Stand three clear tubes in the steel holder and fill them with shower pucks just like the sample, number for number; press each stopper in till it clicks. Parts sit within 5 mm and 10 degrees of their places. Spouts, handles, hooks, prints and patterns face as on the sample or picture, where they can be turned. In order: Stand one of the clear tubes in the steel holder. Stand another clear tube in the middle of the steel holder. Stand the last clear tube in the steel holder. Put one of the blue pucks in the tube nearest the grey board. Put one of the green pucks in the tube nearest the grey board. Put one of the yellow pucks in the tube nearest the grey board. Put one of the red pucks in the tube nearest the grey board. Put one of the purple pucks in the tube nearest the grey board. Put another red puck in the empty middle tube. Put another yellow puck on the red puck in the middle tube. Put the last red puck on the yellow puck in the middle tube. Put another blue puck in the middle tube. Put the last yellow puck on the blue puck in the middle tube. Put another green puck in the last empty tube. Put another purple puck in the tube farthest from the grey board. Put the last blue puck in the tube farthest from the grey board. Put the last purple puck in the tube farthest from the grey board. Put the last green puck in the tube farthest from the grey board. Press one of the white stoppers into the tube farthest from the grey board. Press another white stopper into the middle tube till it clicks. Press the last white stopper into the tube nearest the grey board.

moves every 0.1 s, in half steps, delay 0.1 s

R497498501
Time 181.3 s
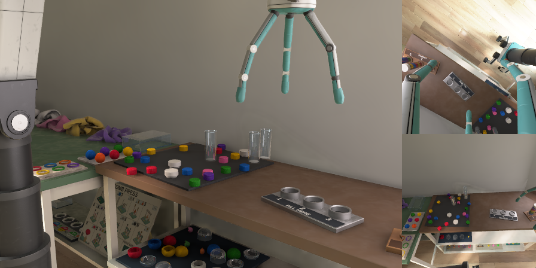C512 R538523441500600500422500562175t500404700i583548700m417548700e508459358

R497500501
R497510501e493498496
R496522500e493504496
R496538500e492512495
R496550500e492522495
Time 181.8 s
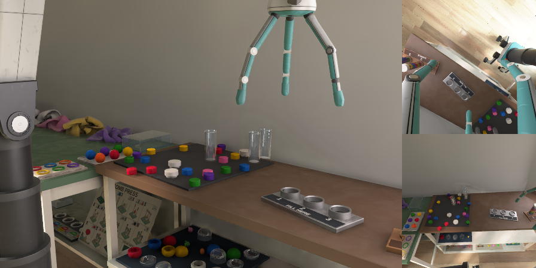C512 R538525441500600500422500562175t500404700i583548700m417548700e508459358

R497562501e492526495
R497566501e492530497
R497566501e494532499
R497558501e494532499
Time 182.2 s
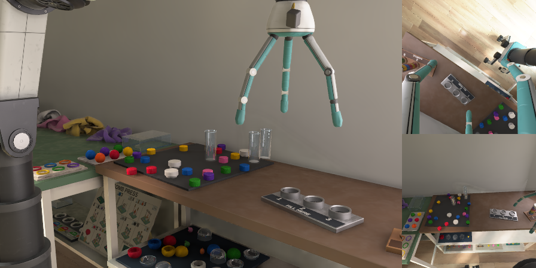C512 R538536441500600500422500562175t500404700i583548700m417548700e507465358

R497554501e494532499
R497548501e494530501
R497550501e494532501
R497548501e494532501
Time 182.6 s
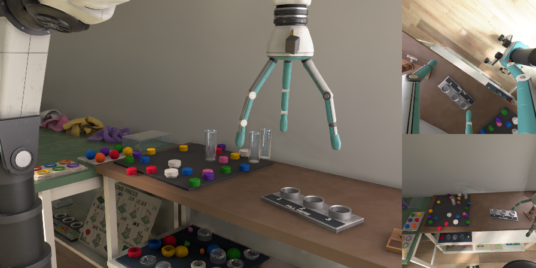C512 R538544441500600500422500562175t500404700i583548700m417548700e506469358

R497548501e494530501
R496546500e493526503
R497546501500500500500e493526503
R496550500e493526503
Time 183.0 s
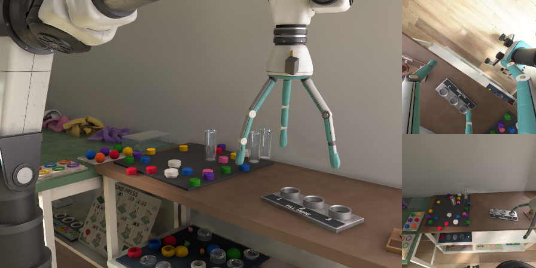C512 R538554442500600500422500562175t500404700i583548700m417548700e506475359

R497546501e493522503
R497544501e492518505
R497544501e491516506
R497548501e489514507
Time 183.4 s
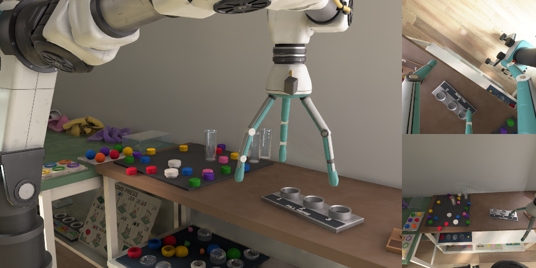C512 R538561442499600500422500562175t500404700i583548700m417548700e505478360

R497546501e486510508
R497536498e483502508
R496520500e484490507
Re488484504
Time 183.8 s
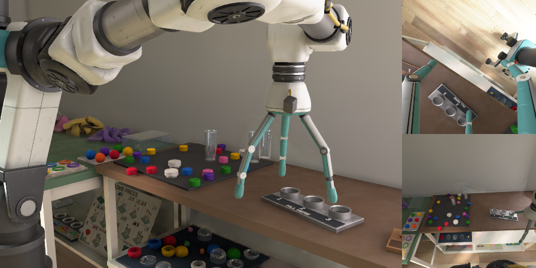C512 R538569441499600500422500562175t500404700i583548700m417548700e503480361

hold
hold
hold
B500500499
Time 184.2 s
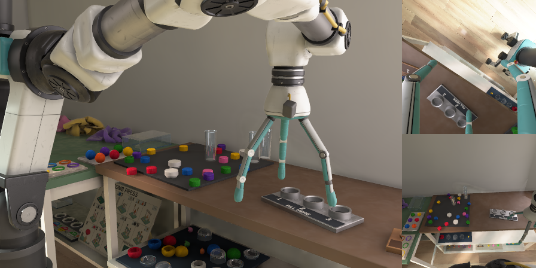C512 R538570441500600500422500562175t500404700i583548700m417548700e502478362

B505503490
B515508474
B526513456
B532515447
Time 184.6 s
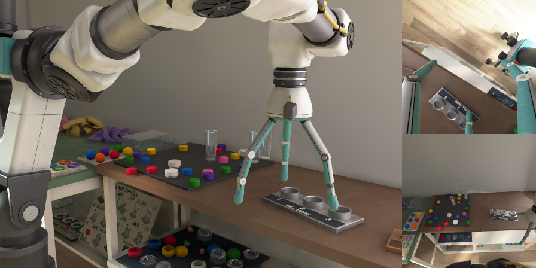C512 R538570438499600500425499566175t500404700i583548700m417548700e500478361

B530515449
B522511461
B511505480
hold
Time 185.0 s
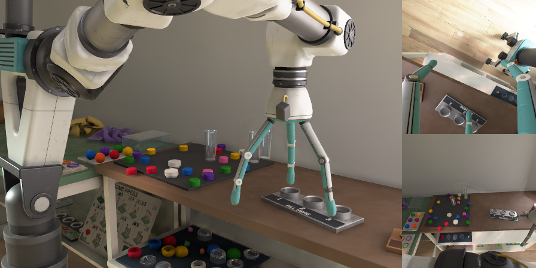C512 R537569433500600500434500575175t500404700i583548700m417548700e488478361

hold
hold
hold
hold
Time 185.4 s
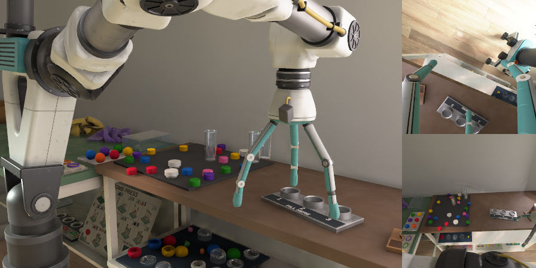C512 R538570432499600500434499575175t500404700i583548700m417548700e489478360

R495486502t500502500i498499500m502499500 B500500500
R496478505t500508500i493496500m507496500
R498470516t500512500i490494500m510494500
R498468532t500511500i490495500m510495500
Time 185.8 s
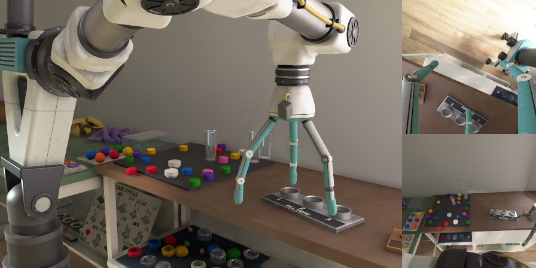C512 R538567433499600500434500575162t500412700i576544700m424544700e489478361

R499470556t500511500i491495500m509495500
R500476575t500511500i491495500m509495500
R499482594500498500500t500511500i491494500m509494500
R499488605t500511500i491494500m509494500
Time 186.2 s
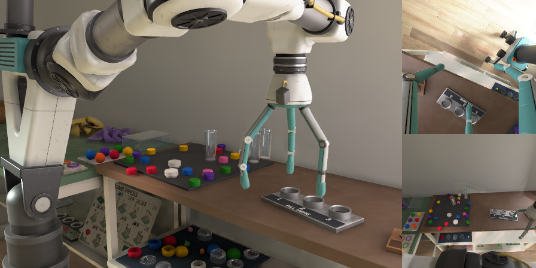C512 R538564441499600500434500575137t500426700i565538700m435538700e495481363

R499490610t500511500i491494500m509494500
R500494608500498500500t500511500i490495500m510495500
R500494608500496500500t500511500i490495500m510495500e607688614
R499494611t500511500i490495500m510495500e592642625
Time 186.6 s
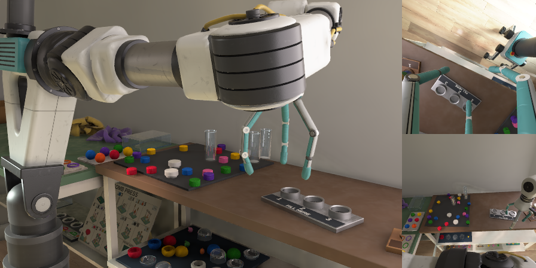C512 R538563458499600500433500574108t500440700i553531700m447530700e513505373

R498492618501496498500t500511500i490494500m510494500e578578624
R498492620501496498500t500512500i490494500m510494500e567534619
R498492620501494498500t500512500i490494500m510494500e557504607
R498492618t500512500i490494500m510494500e550484602
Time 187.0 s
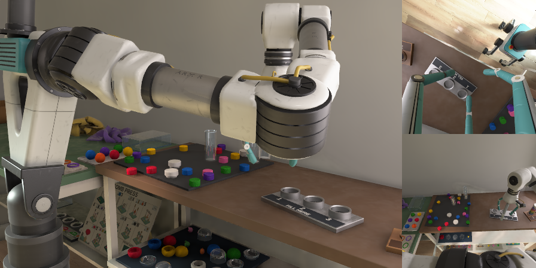C512 R539562477499600500431500573079t500456700i540523700m460523700e528524394

R498492618501496498500t500505500i490494500m510494500e544470595
R498494618501496498500t500506500i495497500m505497500e538460593
R498492618500496500500i495497500m505497500e533452589
R499492616500496500500t500508498i492495498m508495498e528446591
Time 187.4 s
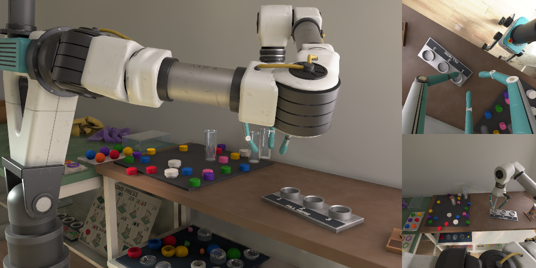C512 R539561497500600499429500571057t500466700i530517700m470517700e536520412

R499492616501496498500t500501500i499499500m501499500e523446589
R499494616503496499500i501500500m499500500e517446593
R499492616503496499500t500498501e512456595
R499492616503496499500e507470602
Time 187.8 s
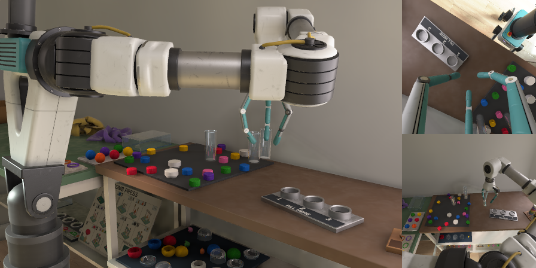C512 R539560516500600499428500569051t500468700i527515699m473515699e541511428

R501492617501496498500e502482608
R499494616501494498500
R499494616
R499494616503496499500
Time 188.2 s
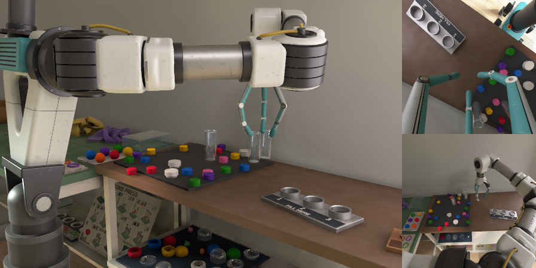C512 R540560535500600499426500567051t500468700i528516699m472515699e541507446

R498494618503496499500
R498492618503496499500
R498492618501496498500
R499494616501496498500
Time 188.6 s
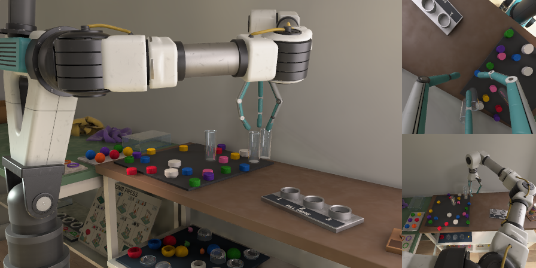C512 R540559556500600500424500565051t500468700i528516699m472515699e537505469

R497496609
R499498601
R498500585
R498504570
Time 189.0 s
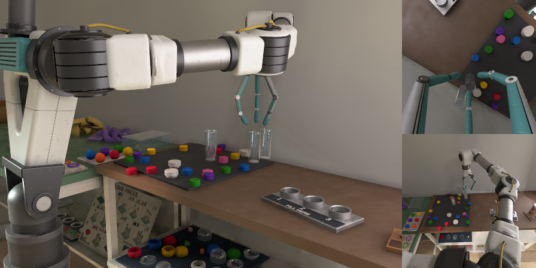C512 R540559573500600499423500564051t500468700i528516699m472515699e530502486

R498510549
R499516530
R499516513
hold
